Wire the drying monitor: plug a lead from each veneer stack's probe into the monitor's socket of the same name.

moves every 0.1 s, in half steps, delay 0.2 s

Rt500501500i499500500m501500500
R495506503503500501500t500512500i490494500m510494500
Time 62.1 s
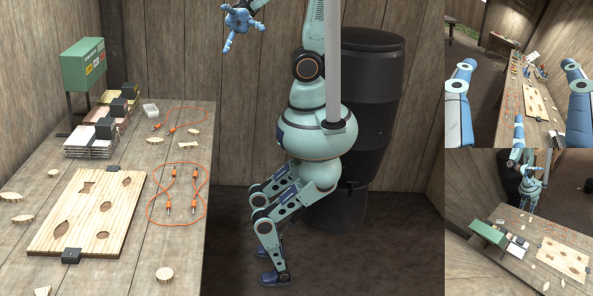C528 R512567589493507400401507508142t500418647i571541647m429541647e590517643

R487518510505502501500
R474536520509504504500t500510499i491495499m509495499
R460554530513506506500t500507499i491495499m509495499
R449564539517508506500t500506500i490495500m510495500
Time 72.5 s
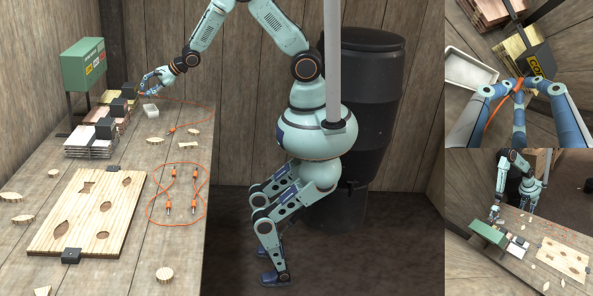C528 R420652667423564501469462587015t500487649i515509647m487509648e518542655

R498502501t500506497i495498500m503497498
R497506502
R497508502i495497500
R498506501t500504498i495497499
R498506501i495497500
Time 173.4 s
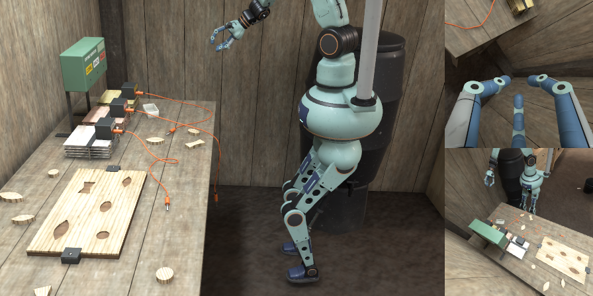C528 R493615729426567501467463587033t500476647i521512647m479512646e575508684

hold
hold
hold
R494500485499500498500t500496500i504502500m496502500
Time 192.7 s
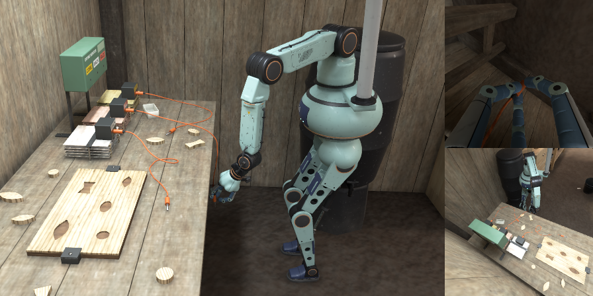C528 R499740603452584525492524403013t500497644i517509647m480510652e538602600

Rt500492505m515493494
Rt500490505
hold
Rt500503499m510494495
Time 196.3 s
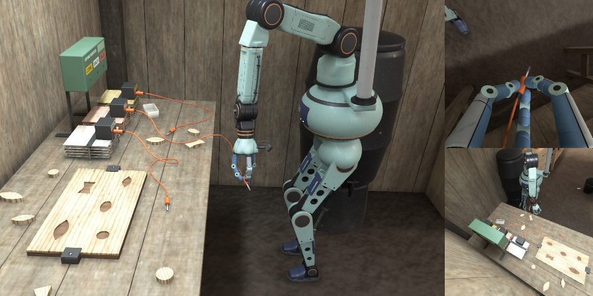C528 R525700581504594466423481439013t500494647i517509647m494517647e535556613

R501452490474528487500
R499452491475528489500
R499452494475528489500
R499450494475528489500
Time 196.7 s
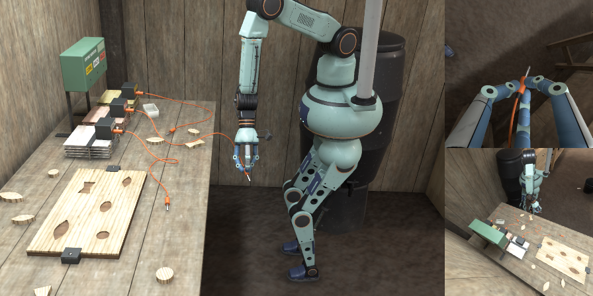C528 R526689578503586448411479461013t500494647i517509647m494517647e535550619

R497446495476528491500
R495442496474526492500
R494436497475526494500
R492430498478524494500
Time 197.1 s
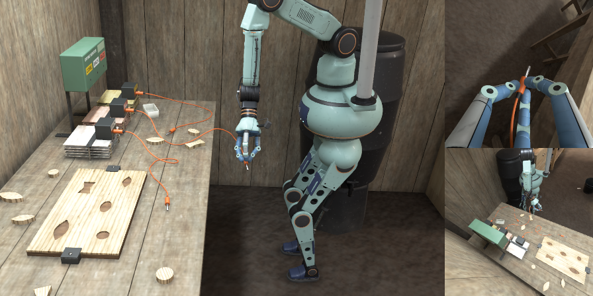C528 R525676577496575433403481484013t500494647i517509647m494517647e536544625

R489426497482518497500
R489422497485514497500
R486418496487510498500
R485416495490506499500
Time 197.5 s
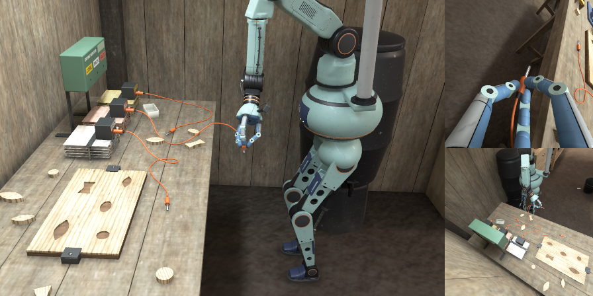C528 R523660576487565425402483501013t500494647i517509647m494517647e541534630

R483416494493502500500
R482416492493500500500
R480418489
R478418485496498500500
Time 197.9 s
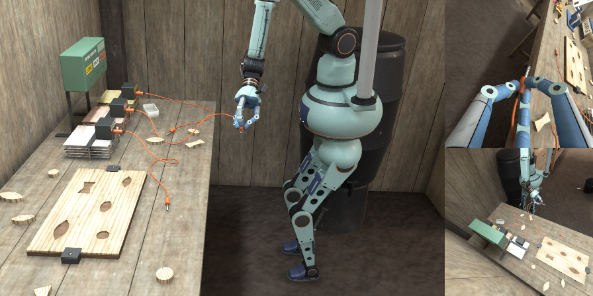C528 R519642575486560422402483505013t500494647i516509647m494517647e551521635

R477424481
R474426476497498502500
R473426470497498502500
R475428466497498502500
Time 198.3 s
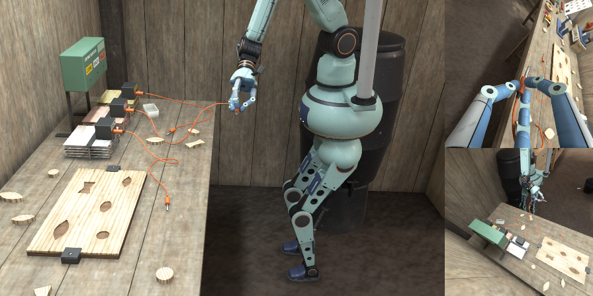C528 R514624570486558420402483505013t500494647i516509647m494517647e561512638

R475430461
R475438461497500499500
R480448465
R483456471497500499500
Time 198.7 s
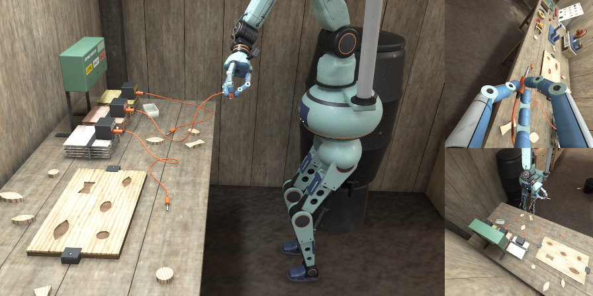C528 R509609562486557419402482504013t500494647i516509647m494517647e568508638

R490470478
R492480486
R496490493498502501500
hold
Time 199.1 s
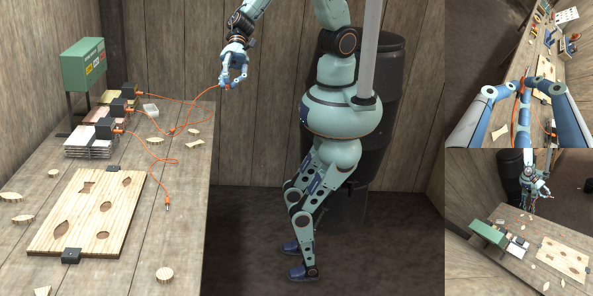C528 R506602557486556418402483504013t500494647i516509647m494517647e570507638

hold
hold
hold
hold
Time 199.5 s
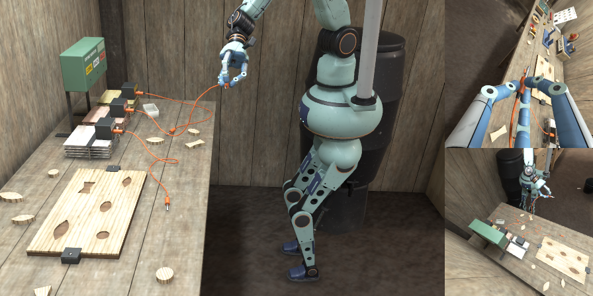C528 R506601557486556418402482505013t500494647i516509647m494517647e570507638

hold
hold
R494506490500498500500
R488512475503496501500
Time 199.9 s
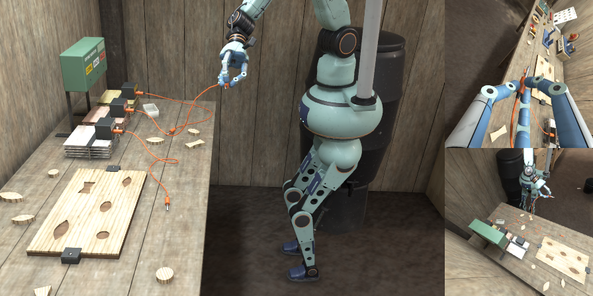C528 R506601557486556418402482505013t500494647i516509647m494517647e570507638

R478520455503494501500
R473526437503494501500
R469536430504494502500
R468542429505494504500
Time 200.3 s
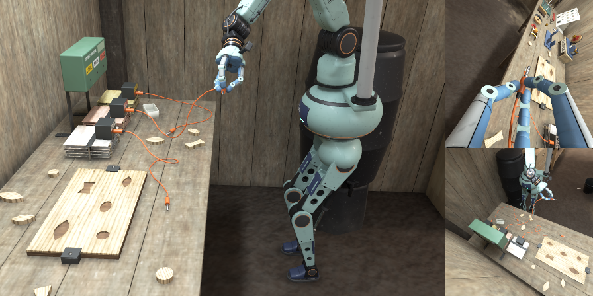C528 R502606548489557419402482501013t500494647i516509647m494517647e564512632

R466548430505494504500
R465552432504494502500
R466558439502496503500
R467562443502496503500
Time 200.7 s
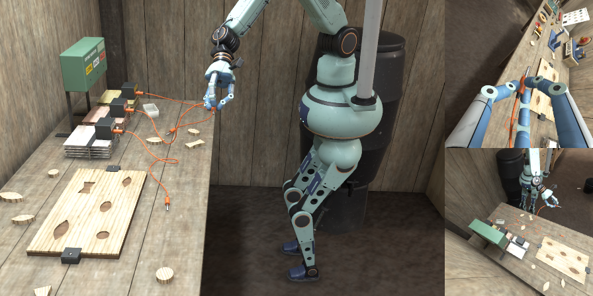C528 R496614535491560420402480496013t500494647i516509647m494517647e557520624

R468564449505496504500
R468570454505496504500
R469574458502496503500
R471576462502496503500
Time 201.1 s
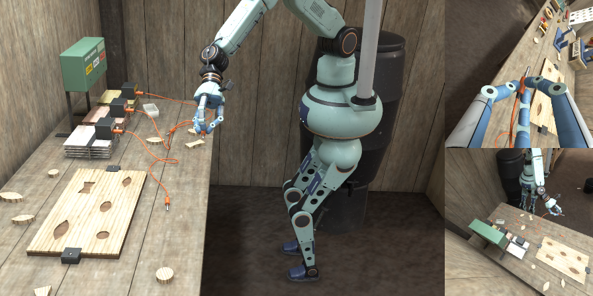C528 R488630521493562422403478491013t500494647i516509647m494517647e546538612

R473580465503496505500
R474582467503498505500
R478584471502498503500
R481584476
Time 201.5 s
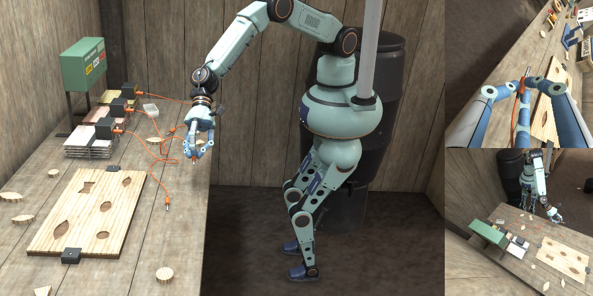C528 R482647514494564423404476487013t500494647i516509647m494517647e540556605

R486578485501500502500
R491570489502500503500
R496554493
R498536497
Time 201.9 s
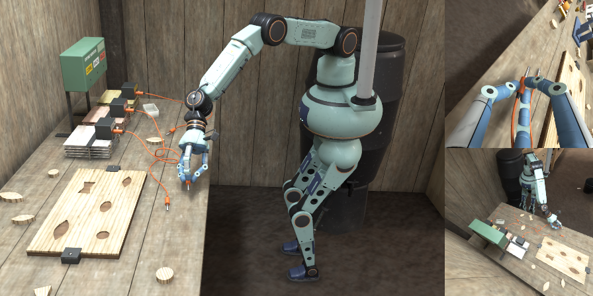C528 R479664509494565424404475486013t500494647i516509647m494517647e537572601

R500520500
R500510500
R500508500500500500500t500498499
Rt500496498
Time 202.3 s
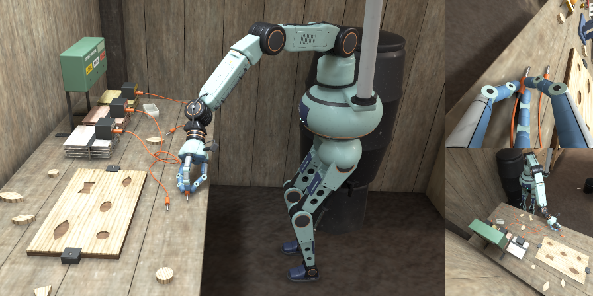C528 R479669509493564424404474486013t500495646i516509647m494518648e537577600

Rt500495498
hold
Rt500501500
Rt500506500
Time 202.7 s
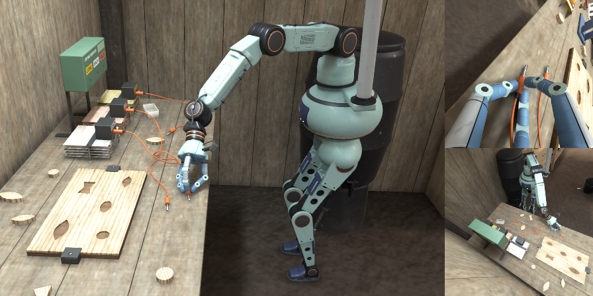C528 R478669509493564424404474486013t500489644i516509647m494514647e537577600

Rt500496502i502501500m491499499
Rt500482502i505503500m483502499
Rt500479501i504503500m482501498
Rt500479502i503502500m482501500
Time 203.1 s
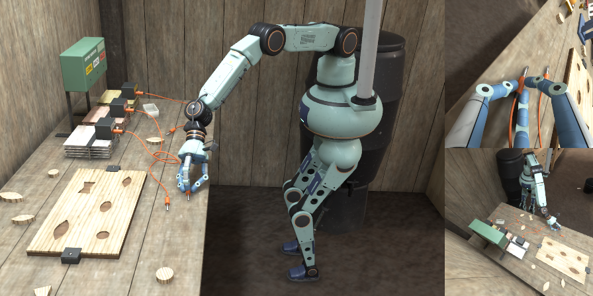C528 R478668509493564424404474486015t500490645i517510647m492515646e537577600

Rt500483502m483500501
Rt500491502i499499499m487497502
R502514503t500506499i489494495m502492499
Rt500516496i479488489m513486494
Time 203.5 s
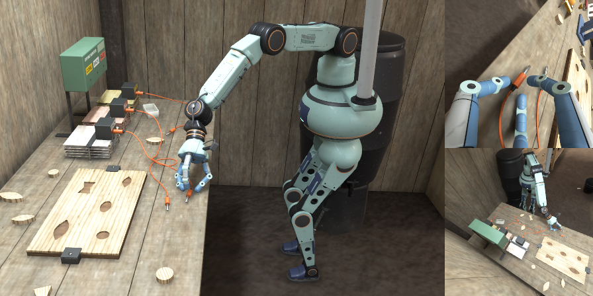C528 R478668509493564424405473486032t500474644i521512646m484515643e537577600

Rt500523491i474485483m521482487
R501506502i482490488m516486490
R501494502t500487506i516511508m483507509
R501480509t500483508m479510511
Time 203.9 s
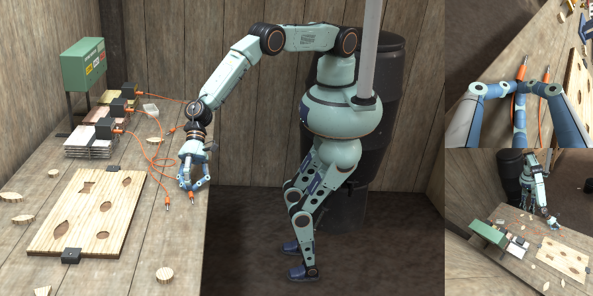C528 R478669509493565424405474486000t500490640i505501638m495504638e537577600

R497462515m479510509
R496444521t500495502m489505503
R497430527499500503500i502501501m500500499
R498418536t500501499
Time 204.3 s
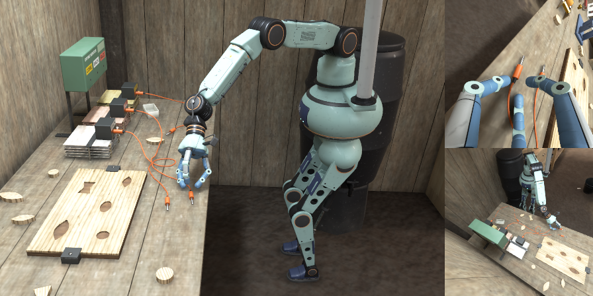C528 R478661512493564424404474486036t500474648i520512646m475514648e537569603

R498412545500502504500t500501499m504498499
R497412555500504507500
R497414562501504509500
R498424568501502509500
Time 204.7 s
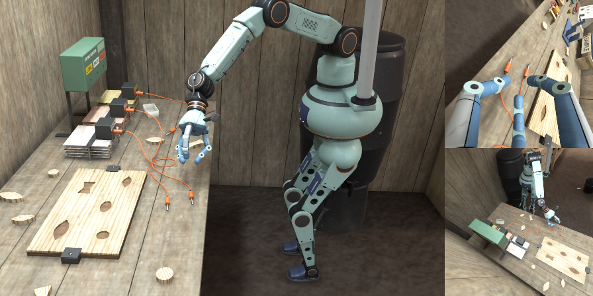C528 R477645520490564424405470488033t500476647i521512647m478512647e539555607

R495426575500504507500
R498432575500504507500
R498444568500504507500
R498460552499502505500
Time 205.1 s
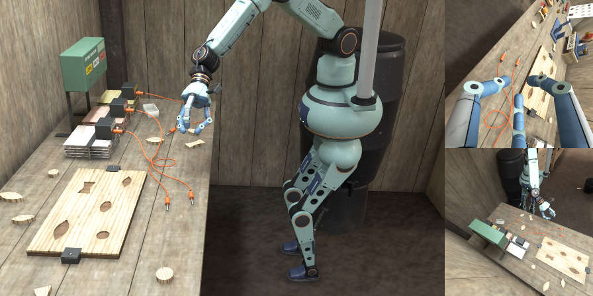C528 R477626538482562424407463491032t500476646i521512647m479512647e545533620

R499474533500502504500
R498488517
hold
hold
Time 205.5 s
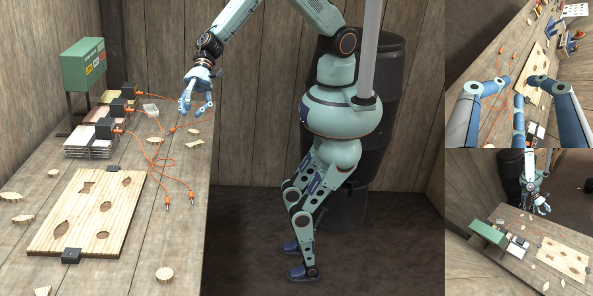C528 R476620546479561424409460493032t500476646i521512647m479512647e548527626

hold
R500500500 B503498500
B513494500
B527489500
B541483500
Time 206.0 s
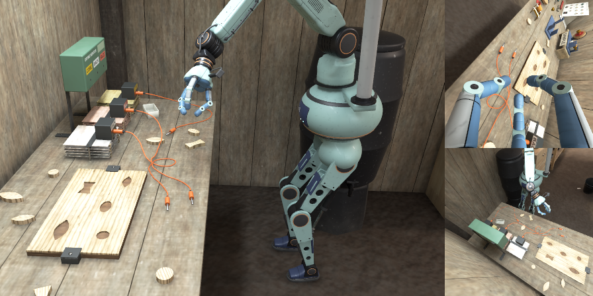C528 R476620546479562424409460493032t500476646i521512647m479512647e546527627

B550479500
B554477500
B552478500
B545481500
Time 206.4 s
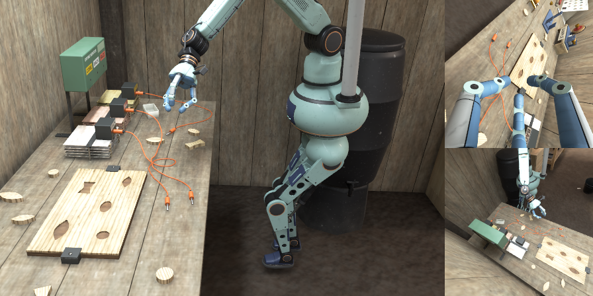C528 R457620553479562424409460493032t500476646i521512647m479512647e526527634

B536485500
B523490500
B509496500
hold
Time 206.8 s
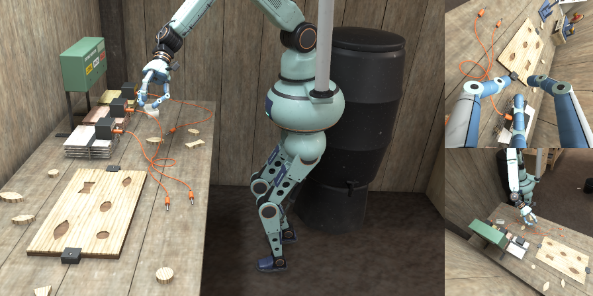C528 R437620561479562424408461493032t500476646i521512647m479512647e509527641

hold
hold
hold
hold
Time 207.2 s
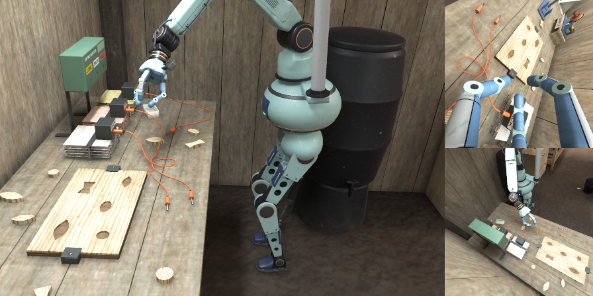C528 R438620561479562424409460493032t500476646i521512647m479512647e510527641

hold
hold
R506500515
R514500531
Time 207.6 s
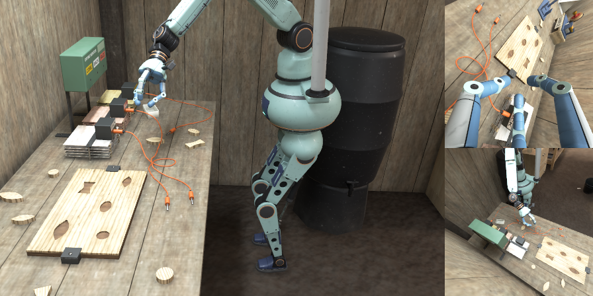C528 R437620561479562424408460493032t500476646i521512647m479512647e509527641

R526502557502500499500
R535506577
R539508591
R538512596502500499500
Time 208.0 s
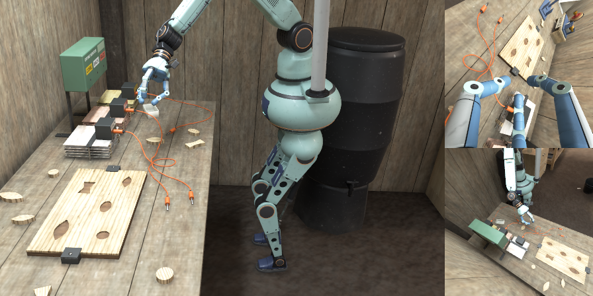C528 R441621570479562425408461493032t500476646i521512647m479512647e512522646

R538518601502502499500
R534524598502502499500
R531532597502504499500
R530538596503504498500
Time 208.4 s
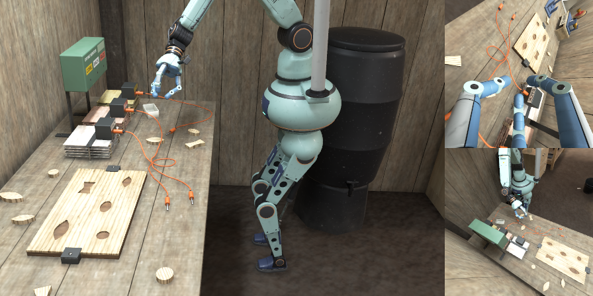C528 R449623588479563425408461493032t500476646i521512647m479512647e514518654

R528546592504504500500
R524554585503504501500
R519568577502504499500
R517576564503504498500
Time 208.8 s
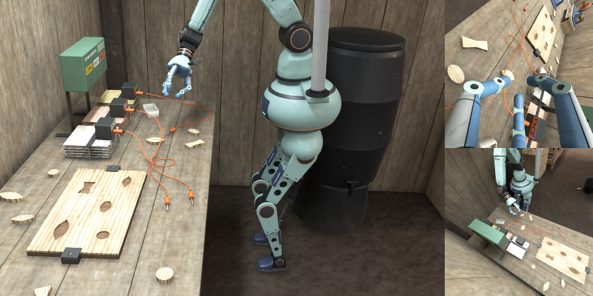C528 R456633612476564427408461496032t500476646i521512647m479512647e512518665

R515584554
R512580540
R508564525
R504542514502500499500
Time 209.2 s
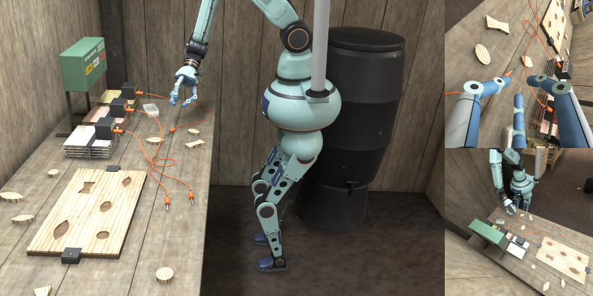C528 R459649625475565428408462497032t500476646i521512647m479512647e501528671

R503522505
hold
hold
hold
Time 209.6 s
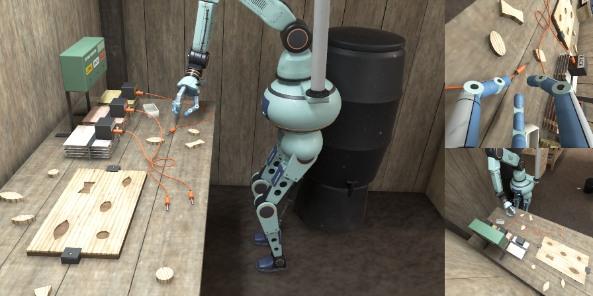C528 R460658628475566429408462497032t500476646i521512647m479512647e498533672

R497502495t500504500i496498500m505497500
R495508487499502498500
R489514474499504498500t500504500i496498500
R484518465500504500500t500502499i497498498m504498498
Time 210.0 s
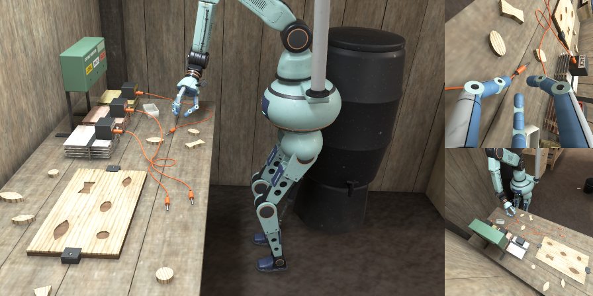C528 R460658626475566429407462497026t500479646i518511647m482510647e497534671

R483524459t500509496i488493494m513493493
R486526460500504500500t500503499i495497498m506497498
R487524466t500510496i487493494m513493493
R489524474t500515492i482490488m518490488
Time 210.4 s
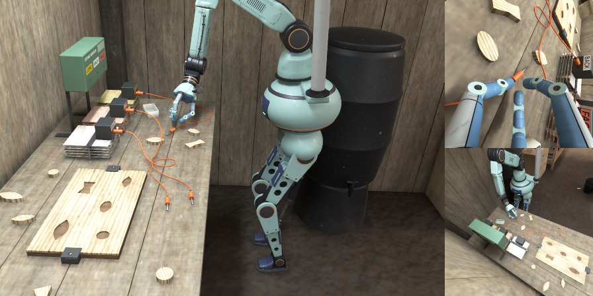C528 R456663618474566429407463500008t500485644i510506643m491505643e494538665

R492520482t500496503i507504504m492505504
R496518489
R499512494i509506505
R501510497m488503505
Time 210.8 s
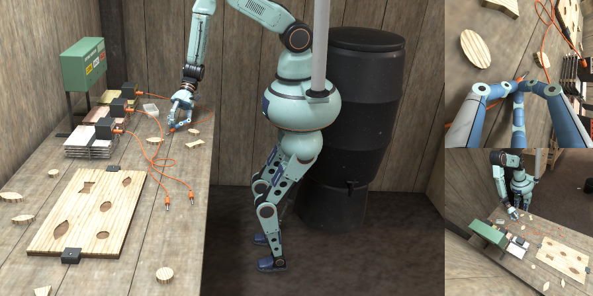C528 R454667614473565429407462501008t500485645i511506645m494506642e492542661

hold
Rm498500500
Rt500497501
Rm498500501
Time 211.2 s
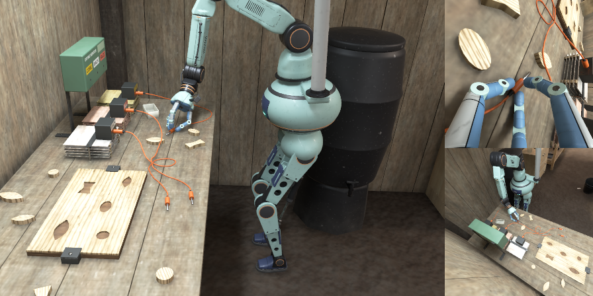C528 R454668613473565429407463500018t500484646i515509646m485509646e492543661

Rt500509500m506496500
Rt500508501
Rm505496500
Rt500502501m503495499
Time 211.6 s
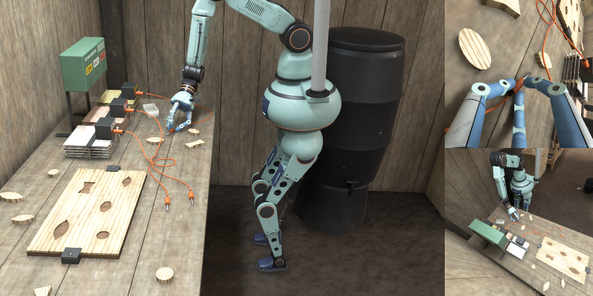C528 R454668613473565429407463501015t500488647i515509647m487510648e492543661

Rm503493498
hold
Rm504494498
hold
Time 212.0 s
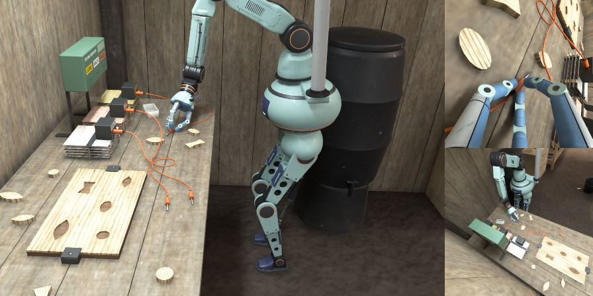C528 R454668614473565429407463501014t500488649i515509647m487510649e492543661

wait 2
R500486500500502500500
R501466502502506499500
R505438509502510499500t500504499
R511416519502514499500t500505499
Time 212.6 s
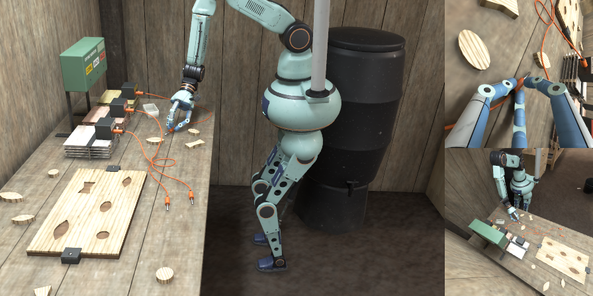C528 R454665614472566430407463502015t500487649i515509647m487509648e494540661

R518404531502518496500t500506499
R524404537505520497500t500507499
R523404540508520498500t500506499
R522402538510522501500
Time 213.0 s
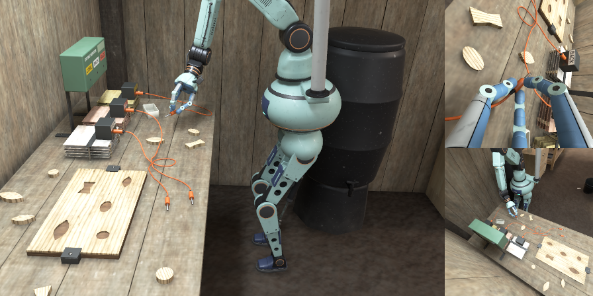C528 R458645620464568436408464514014t500488650i515509647m487509649e509521664

R517398534510524506500
R512398528510522508500
R502396520509522511500
R495396512506524515500
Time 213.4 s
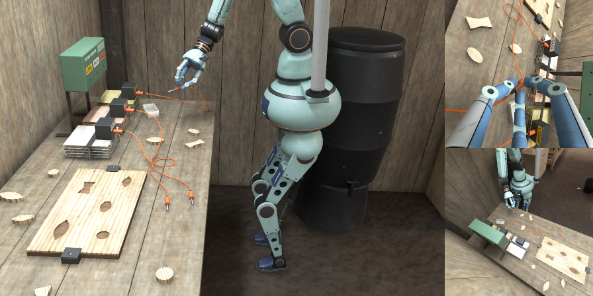C528 R461623628452570448413459526014t500488651i516509647m487510649e534504666

R490394503500524516500
R486394496494524517500
R479392492487524517500
R477396488484522516500
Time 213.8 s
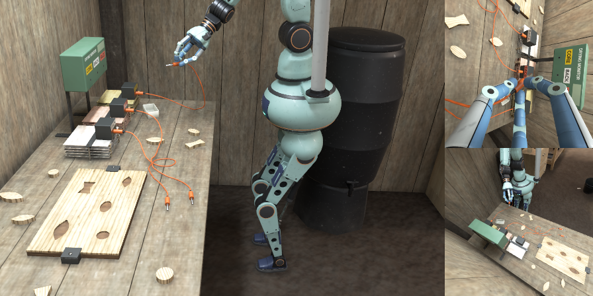C528 R460603630437565458422451539014t500488651i516509647m487510649e552497668

R476402486481520516500
R478412485481516516500
R481432488485512511500
R489458493490508506500
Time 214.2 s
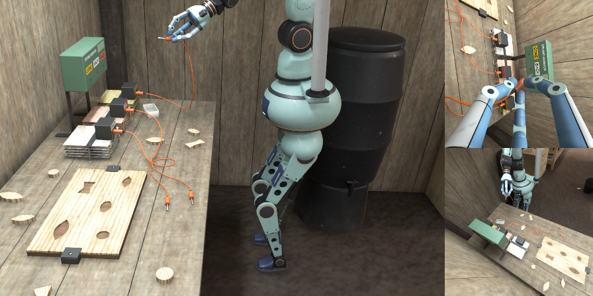C528 R454578626423550461437449559014t500488651i516509647m487510649e569495672

R494478497
hold
R500500500
hold
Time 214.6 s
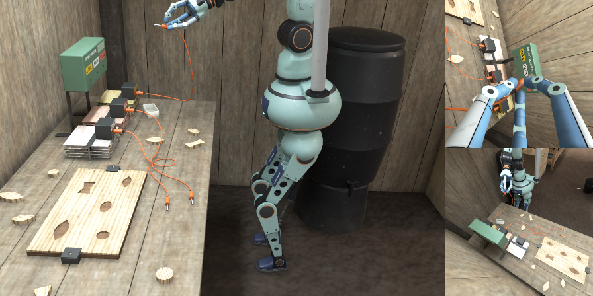C528 R453572625420546462441450563014t500488651i516509647m487510649e571495672

hold
hold
hold
hold
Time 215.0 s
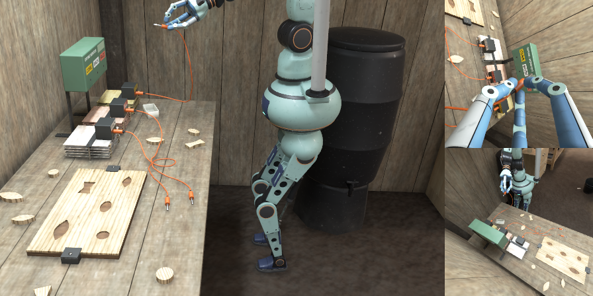C528 R453572625420546462441450563014t500488651i516509647m487510649e571495672

hold
hold
hold
hold
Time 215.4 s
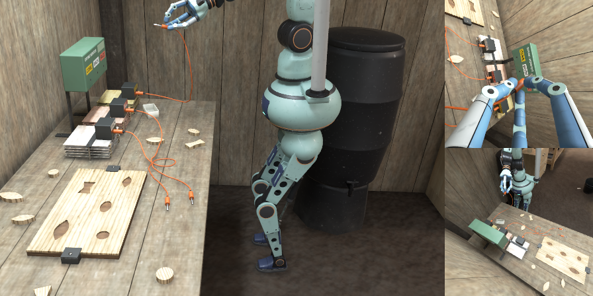C528 R453572625420546462441450563014t500488651i516509647m487510649e571495672

R491504493498502501500
R480512486
R466524478498506497500
R454532473497510495500
